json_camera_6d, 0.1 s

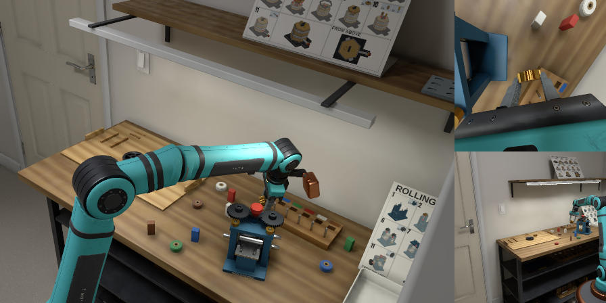R 132 168 1447, -18 70 69, -10 -71 69, 40. Base. Camera 1014, 9 -84 -53
{"arm": {"position": [0.132, 0.168, 1.447], "rotation": [-0.980, -0.053, -0.194, -0.099, -0.712, 0.695], "gripper": 0.040}, "base": [0.000, 0.000, 0.000]}

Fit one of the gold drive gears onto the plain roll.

{"arm": {"position": [0.180, 0.214, 1.398], "rotation": [-0.934, -0.260, -0.244, 0.019, -0.719, 0.695], "gripper": 0.030}, "base": [0.000, 0.000, 0.000]}
